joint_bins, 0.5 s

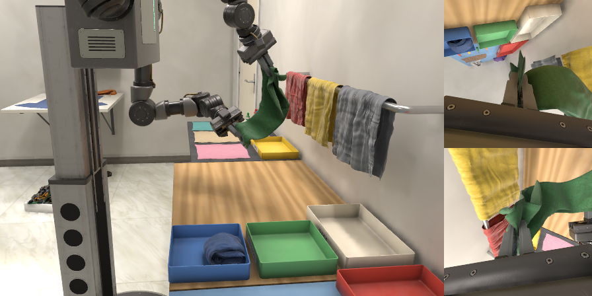R joints 120 -2 -120 117 -45 -24 -88, 507 57 445, 52 35 -78, -73 -29 -61, 6. L joints -9 1 4 113 -65 -25 163, 421 51 232, 52 -78 -34, 81 32 50, 4. Torso joints 941. Base. Camera 362 -1164 537, -1 96 -28, 100 1 1

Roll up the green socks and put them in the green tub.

126 119 125 121 116 126 155 10 131 120 117 118 121 168 113 8 128 128 128 128
